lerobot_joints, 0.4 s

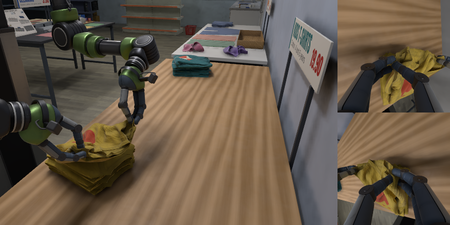R joints 9 2 89 73 -89 74, 526 -108 155, 28 51 -81, 7 -85 -52, 0, tips 0 -4 145, 12 5 147, -12 6 148. L joints 3 2 92 66 -85 78, 531 83 155, 27 -42 -87, -8 -91 42, 0, tips 0 4 144, 12 -5 147, -12 -9 144. Torso joints 768. Base. Camera 965 -415 504, -47 76 -45, 85 53 0
{"right_j1.pos": 9.1, "right_j2.pos": 1.8, "right_j3.pos": 88.5, "right_j4.pos": 73.1, "right_j5.pos": -89.1, "right_j6.pos": 73.8, "right_grip.pos": 0, "right_thumb_x.pos": 0.0, "right_thumb_y.pos": -4.1, "right_thumb_z.pos": 144.9, "right_index_x.pos": 11.5, "right_index_y.pos": 4.9, "right_index_z.pos": 146.7, "right_middle_x.pos": -11.5, "right_middle_y.pos": 5.7, "right_middle_z.pos": 148.4, "left_j1.pos": 2.9, "left_j2.pos": 1.9, "left_j3.pos": 91.7, "left_j4.pos": 66.2, "left_j5.pos": -84.9, "left_j6.pos": 78.3, "left_grip.pos": 0, "left_thumb_x.pos": 0.0, "left_thumb_y.pos": 4.3, "left_thumb_z.pos": 144.4, "left_index_x.pos": 11.5, "left_index_y.pos": -4.9, "left_index_z.pos": 147.5, "left_middle_x.pos": -11.5, "left_middle_y.pos": -9.1, "left_middle_z.pos": 143.7, "t1.pos": 767.7, "forward.pos": 0.0, "left.pos": 0.0, "turn_left.pos": 0.0}

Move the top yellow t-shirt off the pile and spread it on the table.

{"right_j1.pos": 8.4, "right_j2.pos": -4.3, "right_j3.pos": 103.4, "right_j4.pos": 70.4, "right_j5.pos": -86.2, "right_j6.pos": 75.7, "right_grip.pos": 0, "right_thumb_x.pos": 0.0, "right_thumb_y.pos": 27.4, "right_thumb_z.pos": 122.2, "right_index_x.pos": 11.5, "right_index_y.pos": -22.6, "right_index_z.pos": 130.1, "right_middle_x.pos": -11.5, "right_middle_y.pos": -25.8, "right_middle_z.pos": 129.7, "left_j1.pos": 3.5, "left_j2.pos": -3.8, "left_j3.pos": 104.1, "left_j4.pos": 66.5, "left_j5.pos": -83.5, "left_j6.pos": 77.9, "left_grip.pos": 0, "left_thumb_x.pos": 0.0, "left_thumb_y.pos": -18.0, "left_thumb_z.pos": 130.3, "left_index_x.pos": 11.5, "left_index_y.pos": 18.1, "left_index_z.pos": 135.5, "left_middle_x.pos": -11.5, "left_middle_y.pos": 2.0, "left_middle_z.pos": 138.6, "t1.pos": 767.8, "forward.pos": 0.0, "left.pos": -0.1, "turn_left.pos": 0.0}
